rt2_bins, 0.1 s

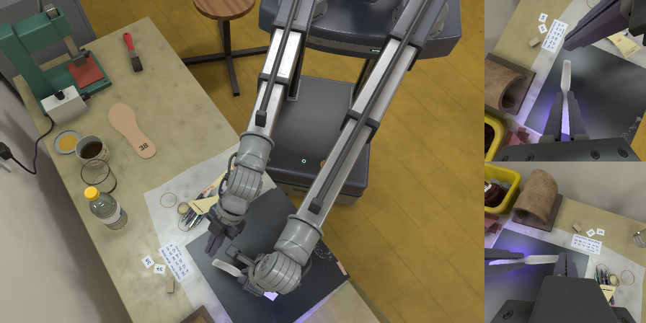R 812 -280 132, 43 -26 -86, -51 -86 0, 2. L 853 -190 111, -7 -31 -95, -97 23 0, 9. Camera 1017 -154 1077, -43 -10 -90, -20 98 -1

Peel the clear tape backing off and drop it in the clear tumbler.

0 128 128 134 129 130 128 238 129 127 135 129 128 128 226
